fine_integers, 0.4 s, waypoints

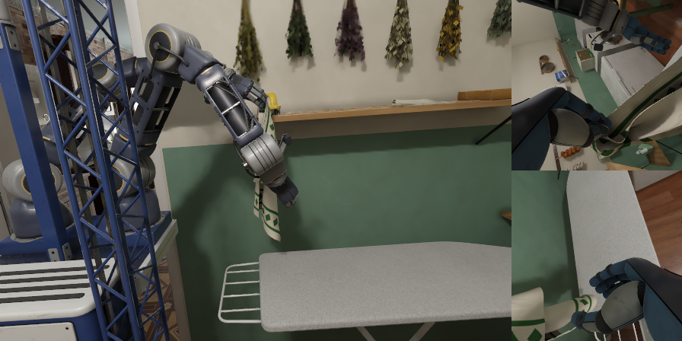R 195 -573 1227, 94 11 -31, -18 -62 -76, 40, tips 13 13 105, 18 65 106, 3 66 106, -11 66 102. L 327 -530 1465, 30 -72 -63, 92 38 0, 0, tips 10 -39 103, 18 -40 105, 2 -44 107, -9 -38 100. Camera -562 -507 1470, 97 1 -24, -1 -100 -7
19483,-57299,122750,-19810,8535,-13516,4005,1268,1289,10467,1774,6528,10561,313,6580,10556,-1051,6604,10195,32691,-52982,146453,12951,19354,-6204,0,1021,-3878,10295,1831,-4030,10492,246,-4358,10743,-926,-3812,9961

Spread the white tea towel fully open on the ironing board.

20815,-57661,119017,-22089,5182,-13716,4000,1253,1244,10481,1858,6469,10573,353,6523,10547,-1030,6579,10179,32502,-54445,145717,12937,19348,-6219,0,1826,-7233,8045,1464,-1717,9150,496,-2701,9765,-997,-3825,9948
